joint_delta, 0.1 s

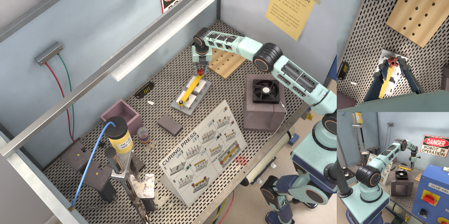R joints -5 67 -3 47 2 61 -134, 731 40 111, 9 -1 -100, -68 -73 -5, 32. Torso joints 375. Base. Camera -115 907 1746, 42 -30 -86, -70 -71 -9

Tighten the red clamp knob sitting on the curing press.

R481497447507565496701468 T499
